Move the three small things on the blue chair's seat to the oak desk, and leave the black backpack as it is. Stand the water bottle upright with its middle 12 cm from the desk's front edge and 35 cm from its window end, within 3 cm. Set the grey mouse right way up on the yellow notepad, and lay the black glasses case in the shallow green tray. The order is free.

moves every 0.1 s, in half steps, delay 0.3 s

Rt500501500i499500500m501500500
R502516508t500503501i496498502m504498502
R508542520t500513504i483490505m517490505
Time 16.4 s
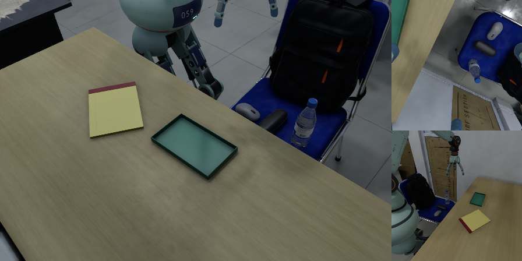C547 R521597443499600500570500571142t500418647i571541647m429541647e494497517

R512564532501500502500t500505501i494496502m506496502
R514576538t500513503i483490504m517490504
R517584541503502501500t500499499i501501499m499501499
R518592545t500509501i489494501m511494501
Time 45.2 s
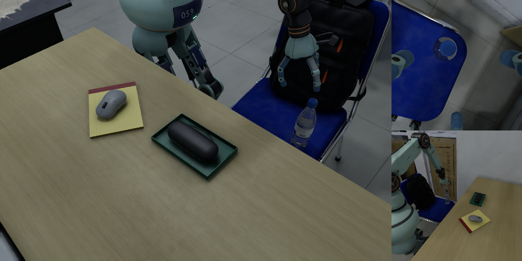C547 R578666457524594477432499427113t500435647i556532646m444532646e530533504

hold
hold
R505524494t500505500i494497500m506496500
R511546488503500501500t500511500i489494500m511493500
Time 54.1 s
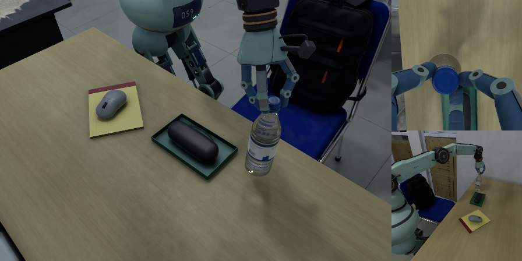C547 R528612371511593465404500471021t500464646i509505645m491504645e497552476

R501510502
R500496500
Rt500510497i500496499
Rt500509498
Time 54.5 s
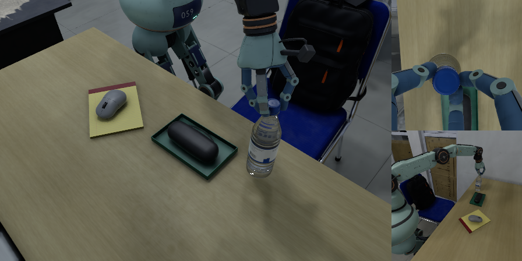C547 R528613371511593465404500471021t500465646i509505645m491504645e497553476

hold
hold
hold
R500500500t500504498i500498499m502497498
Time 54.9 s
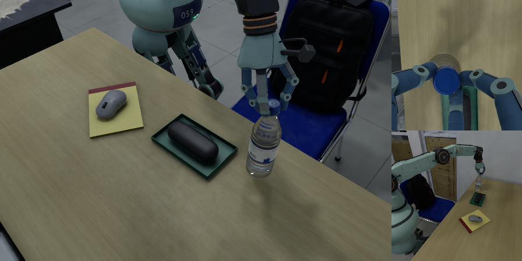C547 R528613371511593465404500471021t500465646i510505646m491504645e497553476

Rt500500499i499500500m500500501
Rt500498500i502501500m498501500
R501498502t500496500i504502500m496502500
Rt500490500i516509500m484509500
Rt500478500i530517501m468519500
Rt500475500i534520501m456526497
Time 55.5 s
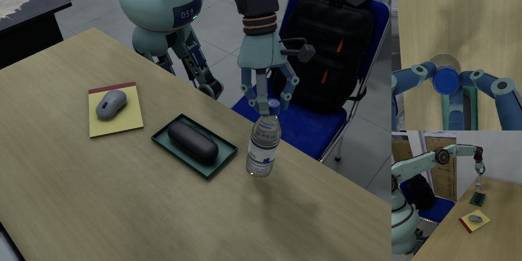C547 R528613371511593465404500471024t500463646i510506646m490505646e497553476

Rt500484500m469519498
Rt500497500m487508500
Rt500506500m501500501
Rt500507500m504498502
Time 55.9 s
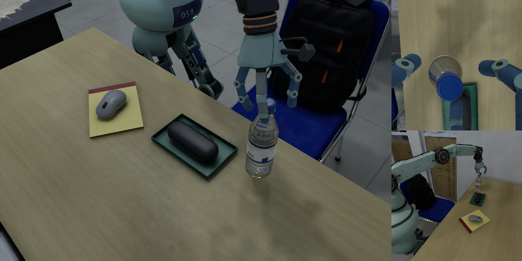C547 R528613371511593465404500471086t500441647i539522647m457524646e497553476

hold
R499492503
R497478509
R494460514
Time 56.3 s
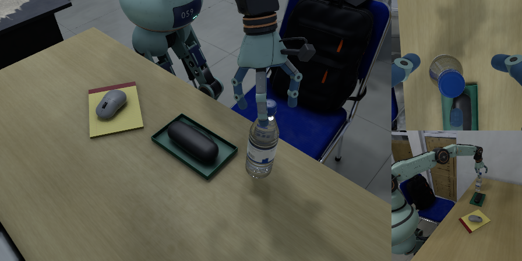C547 R528613371511593465404500471095t500444646i547527646m451528646e497553476

R494446521
R491438530
R487430544
R482432556
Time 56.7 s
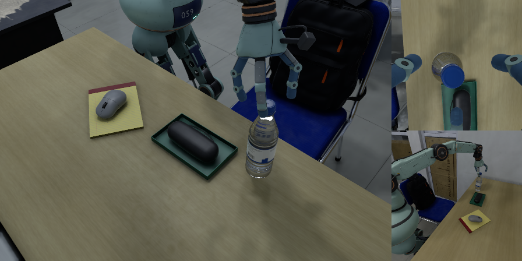C547 R527607373511593465404500471094t500445646i547527646m452528647e497546478

R479438567
R478450570
R480462565
R485474547
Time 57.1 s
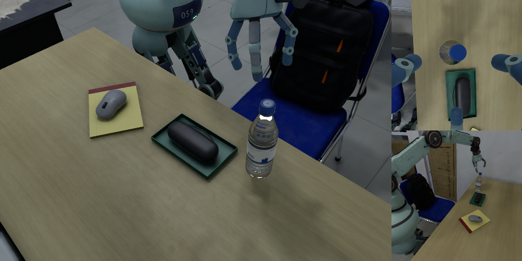C547 R524593383511593465404500471094t500445646i547527646m452528647e495527487

hold
R499500504
hold
R500500500
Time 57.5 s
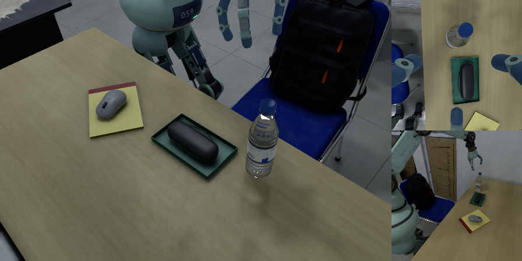C547 R521585395511593464404500470094t500445646i547527646m452528647e492510499

hold
hold
hold
hold
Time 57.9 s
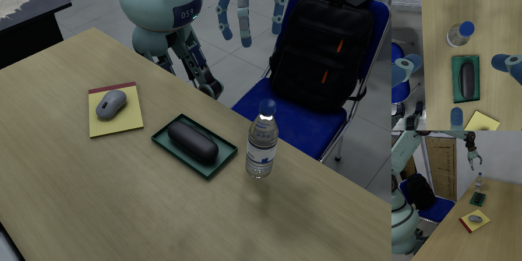C547 R521586395511593465404500470094t500445646i547527646m452528647e492509499

hold
hold
hold
hold
